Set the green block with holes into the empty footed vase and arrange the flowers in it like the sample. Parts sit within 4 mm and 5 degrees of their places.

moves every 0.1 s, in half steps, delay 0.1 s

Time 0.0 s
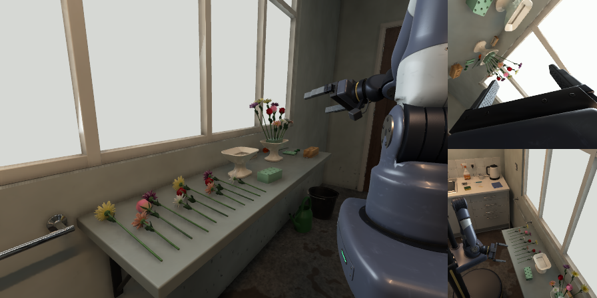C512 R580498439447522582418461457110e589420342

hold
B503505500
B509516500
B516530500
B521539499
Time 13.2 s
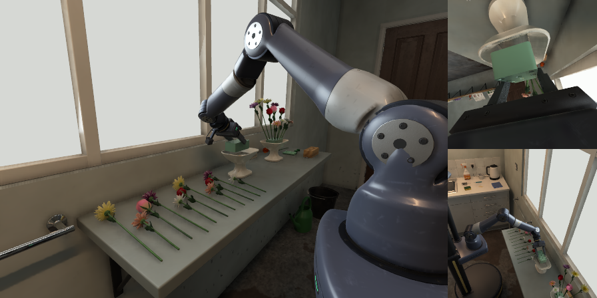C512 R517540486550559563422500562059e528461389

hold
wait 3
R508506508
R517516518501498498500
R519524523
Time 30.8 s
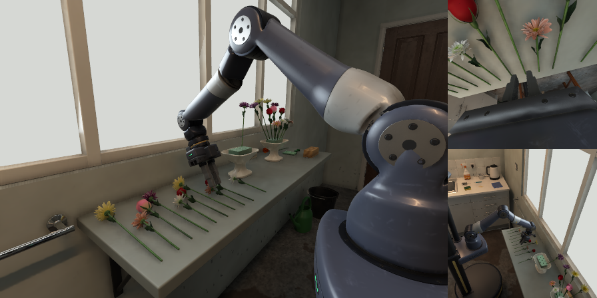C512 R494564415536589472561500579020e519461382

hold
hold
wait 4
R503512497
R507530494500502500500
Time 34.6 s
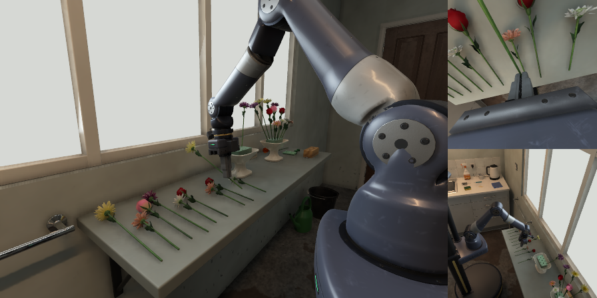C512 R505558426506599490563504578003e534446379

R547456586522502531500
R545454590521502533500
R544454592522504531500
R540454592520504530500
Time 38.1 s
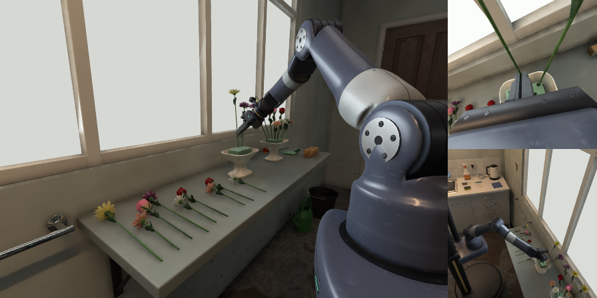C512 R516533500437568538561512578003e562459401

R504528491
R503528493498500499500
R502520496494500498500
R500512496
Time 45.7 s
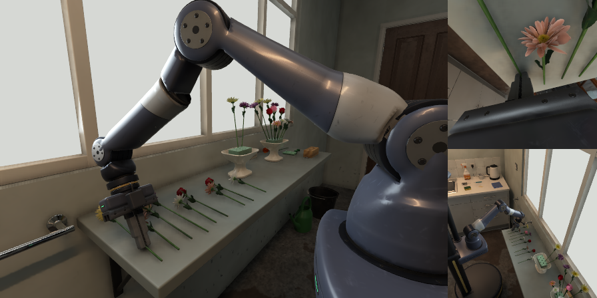C512 R455578358535589471563500578003e494470354

R504478500506500507507
R507456503512498513500
R517434518518498518500
R527428539521498522500
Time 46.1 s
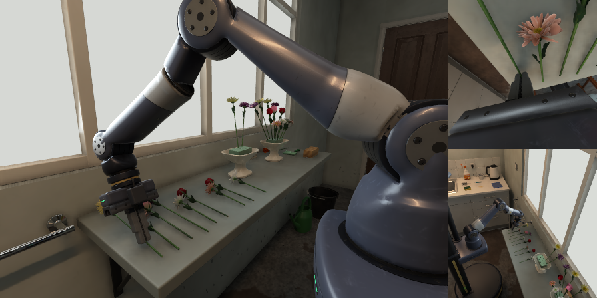C512 R455574358531592476563500578003e497464352

R540436566521498522500
R547458584518498518500
R550468594517498518500
R552470595517496518500
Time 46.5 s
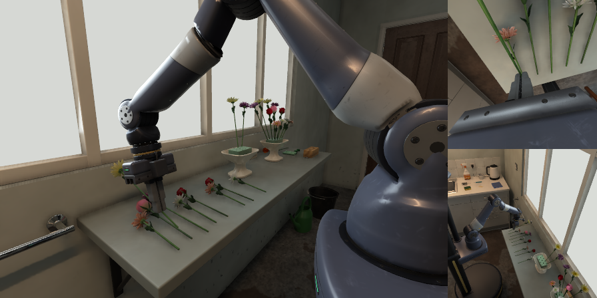C512 R463561371516598490562498578003e511447352

R552470595517498518500
R550472594517498516500
R551472597517498516500
R551472592517498518500
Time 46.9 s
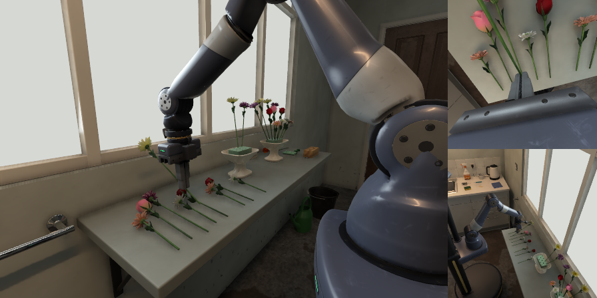C512 R474555392503600503561496579003e524439357

R550470594517498518500
R550470594517498516500
R552470595517498516500
R550468594517500518500
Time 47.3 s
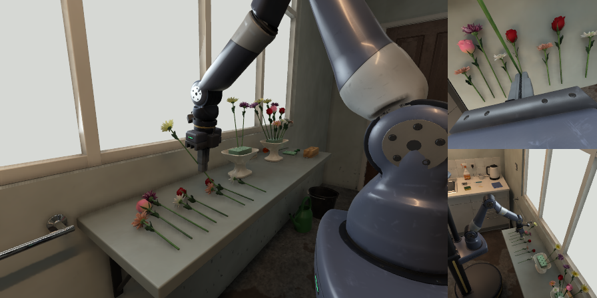C512 R485549413490598515560494580003e536435361

R550470594515500517500
R551468597517498518500
R552468595517498518500
R551470592517498516500
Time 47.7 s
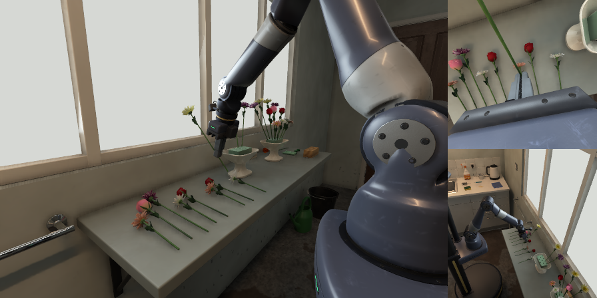C512 R496542435477594526560493579003e545433365

R550470594517498516500
R550468594517498518500
R550468594517500518500
R550468594517500518500
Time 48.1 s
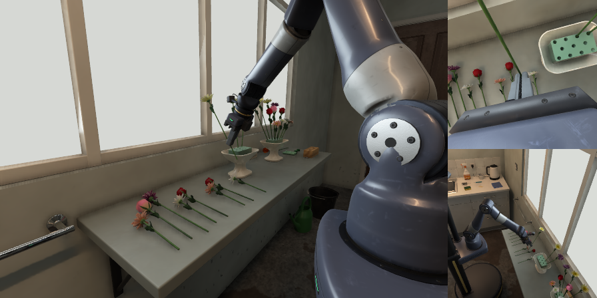C512 R507535455465586537560491579003e553434371

R545468594517498518500
R536470595518498518500
R508480586517498516500
R482492570514498512500
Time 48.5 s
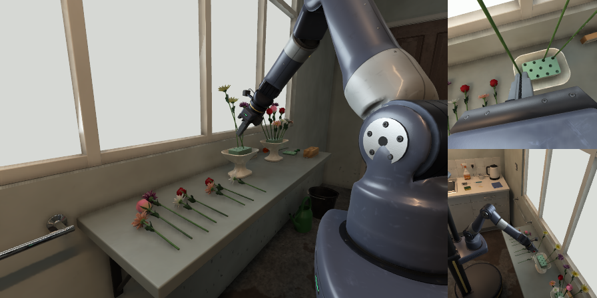C512 R517528476454575547561489578003e559438380

R470498546510500508500
R474500526506500507500
R485500509
R496498500
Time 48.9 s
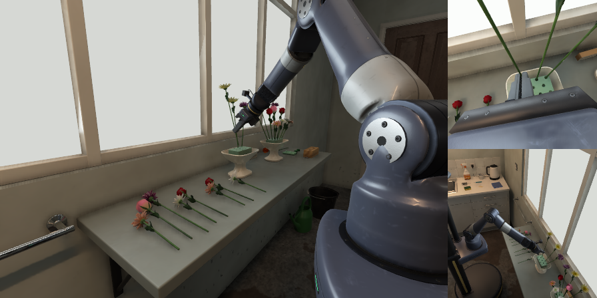C512 R512528488448568551561488578003e558444387

hold
hold
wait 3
R500498496
hold
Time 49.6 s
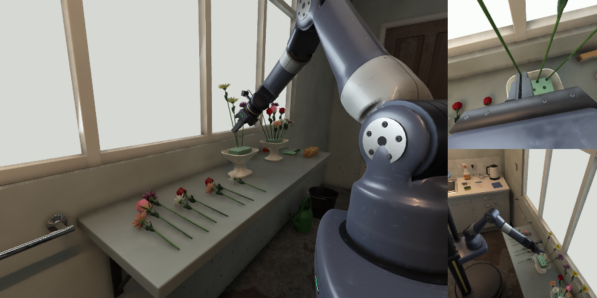C512 R511528488448568552561488578003e558445387

hold
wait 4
R491504507
R481508516
R483516515
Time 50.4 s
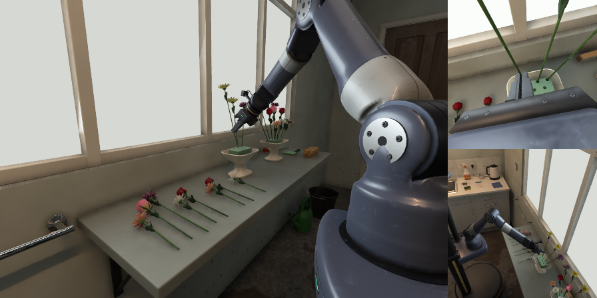C512 R511528489448568552561488578003e557445388

R494518508
R501520503
R504520500
R508526497500502500500
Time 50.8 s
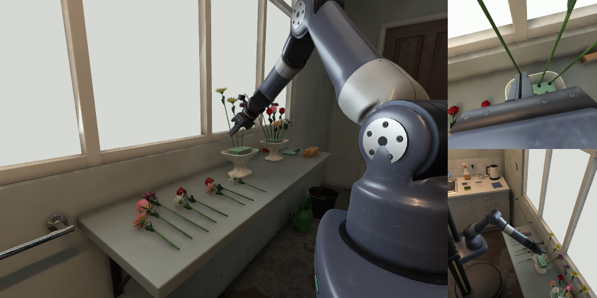C512 R508532491448568552561488578003e556448391

R508530497
R507528499499500497500
R505522498500500496500
hold
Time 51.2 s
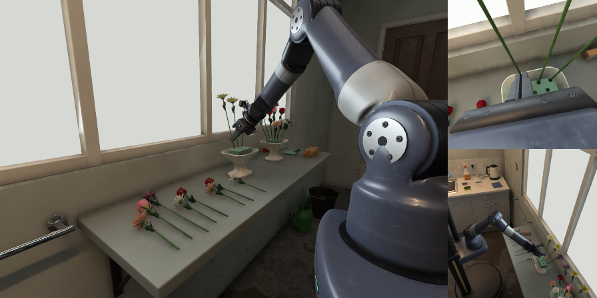C512 R510538491449569552562488578003e556451393

R499502497501500498500
hold
R501500498
hold
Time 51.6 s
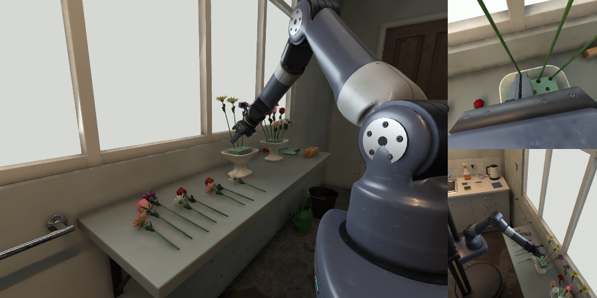C512 R510540491450569552561486578003e555451393

R501498498500500500517
hold
hold
hold
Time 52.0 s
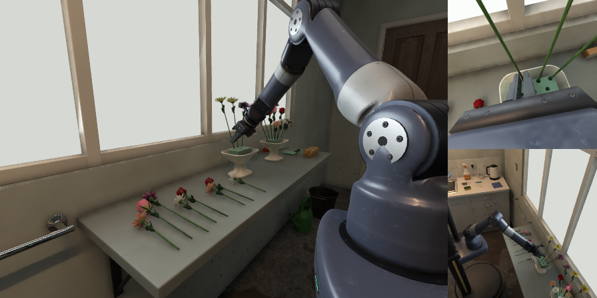C512 R510540491450569552561486578012e555451393

hold
hold
R515490485497500497500
R528482468494502493500
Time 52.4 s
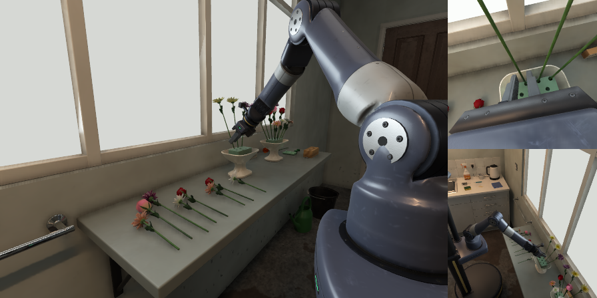C512 R510540491450570552561486578020e555451393

R530478443489502489500
R520488420483500482500
R498502410479502478500
R474520411478502476500
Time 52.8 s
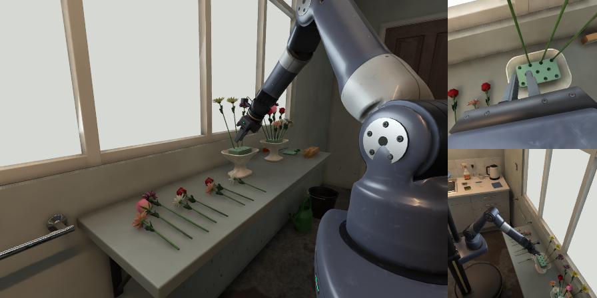C512 R515537477458579545561488578020e557443385

R460528408478502476500
R457530404478502476500
R457530404478502476500
R458530403476502475500
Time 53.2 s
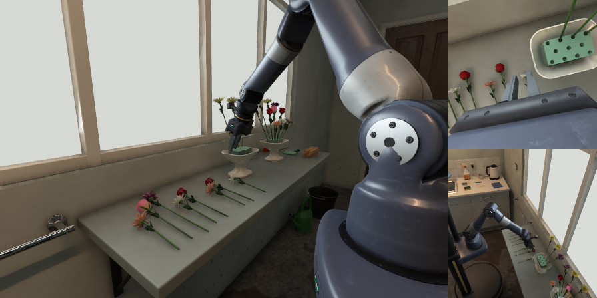C512 R507543457474592531560490579020e550439378

R459528405476502475500
R458528403476502475500
R457528404478502476500
R459528405478502476500
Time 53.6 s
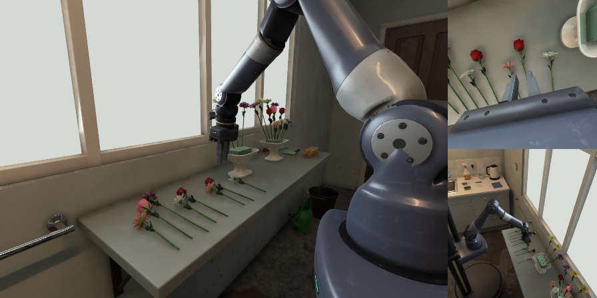C512 R497550436493599515560492580020e540439373

R460528403475502477500
R458526403475502477500
R457526404478502476500
R457526404478502476500
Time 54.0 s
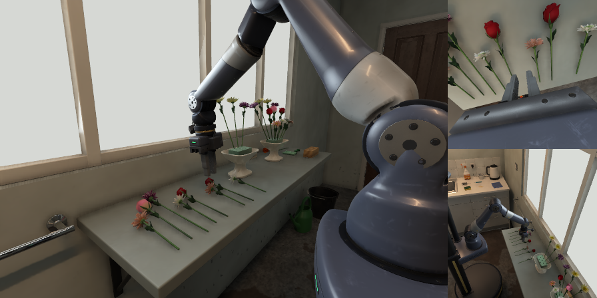C512 R488556415511599497560496580020e529444371

R459524405477502477500
R461522406477502477500
R464520418478502480500
R470518431481502483500
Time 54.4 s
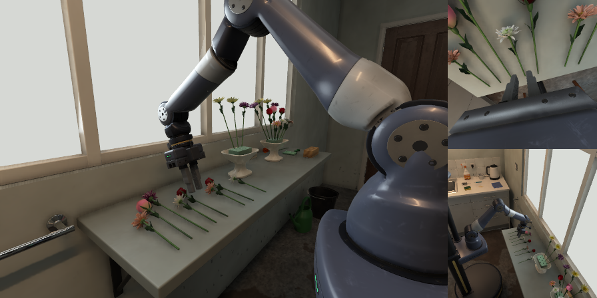C512 R479562394529594480560498580020e516452368

R480512453487502488500
R489506469492500492500
R495502485
hold
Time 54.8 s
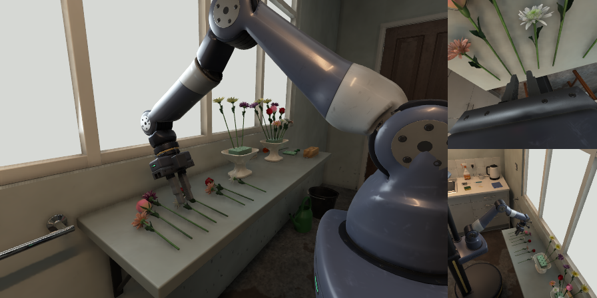C512 R474564385536589473561500580020e509458366

hold
hold
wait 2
R504498502
hold
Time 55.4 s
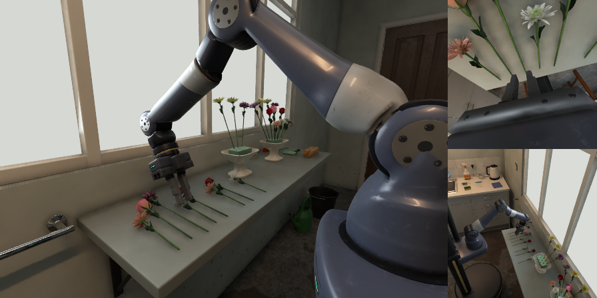C512 R474564385536589473561500580020e508458366

hold
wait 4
R505514498
R508530497
R509540495
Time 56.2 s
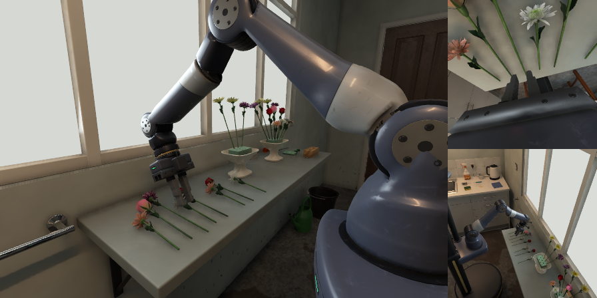C512 R475566385536589472561500580020e508459367

R510544496
R509540495
R508530497500500500497
R506520496
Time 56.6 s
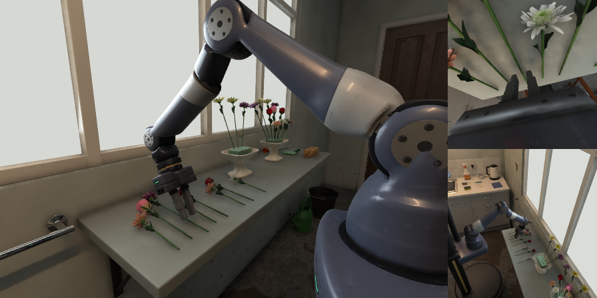C512 R476575384536589472561500580020e506463368

R505514498500500500497
R503508499
R502502501500500500497
hold
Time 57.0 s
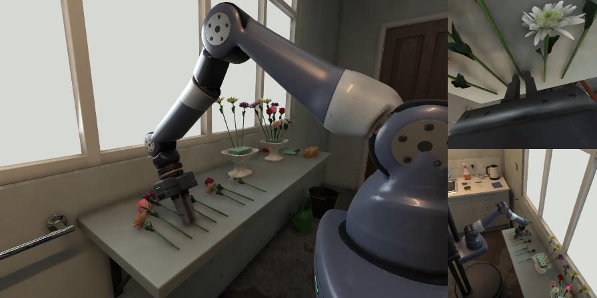C512 R477578384537589472561500580011e505465369

R501498498500500500497
hold
R503500499500500500497
hold
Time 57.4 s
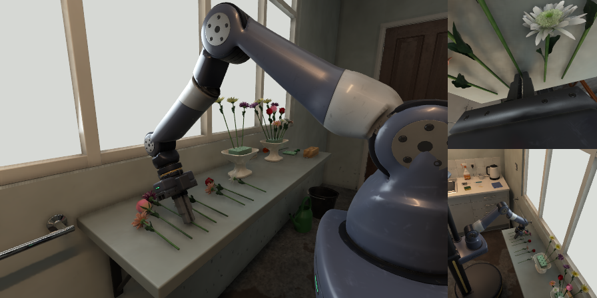C512 R477578384537589472561500580004e504465369

hold
hold
hold
R503500499500500500507
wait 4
R504482500504498506500
R506460500511496511500
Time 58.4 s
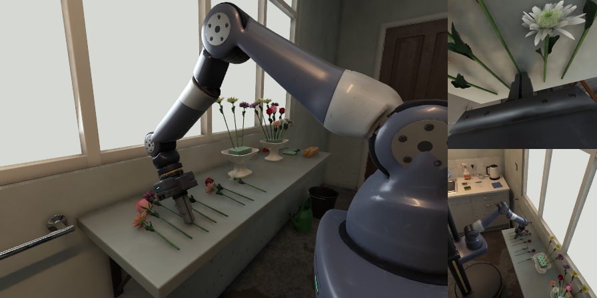C512 R477578384537589472561500580003e505465369

R512438513517494518500
R518430529521492522500
R527436555523492523500
R534448575523492523500
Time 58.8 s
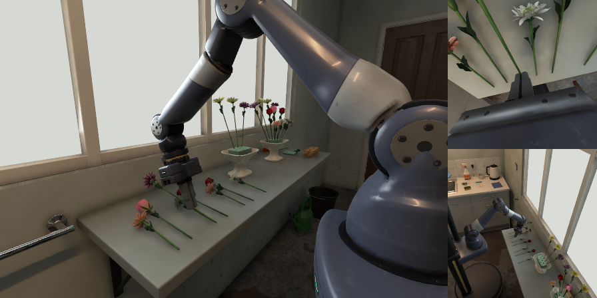C512 R479567387526595484557498582003e514451364

R537456589523492523500
R540460592523492523500
R540464592521492522500
R539464590521492522500
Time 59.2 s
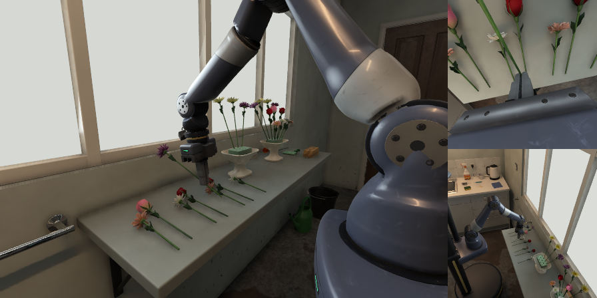C512 R487557405510600502553493584003e528440364

R540462592522492520500
R538462591522492520500
R538462591521492522500
R539462590521492522500
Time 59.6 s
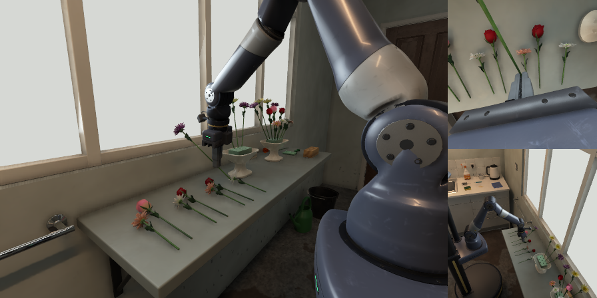C512 R495549426493598518549487586003e539435366

R539460590523492523500
R537462589523494523500
R535462584520494519500
R533464578518494518500
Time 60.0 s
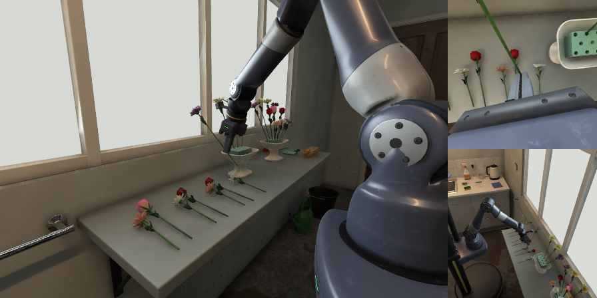C512 R504540445475591533547481586003e549434368

R531468571518494518500
R529468571519494517500
R523470570517492516500
R513472573517492518500
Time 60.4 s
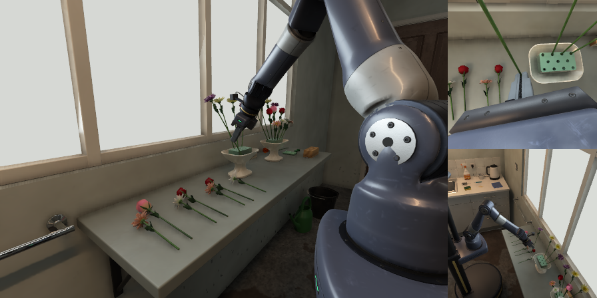C512 R511533462462582544546476585003e555434373

R490480567517494518500
R468490556515496515500
R464496535511498509500
R473498517505498504500
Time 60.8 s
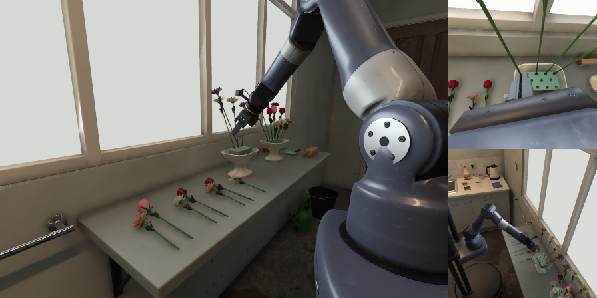C512 R509529477451571551545471584003e556439380

R485498505
R496498500502500501500
R501500498
hold
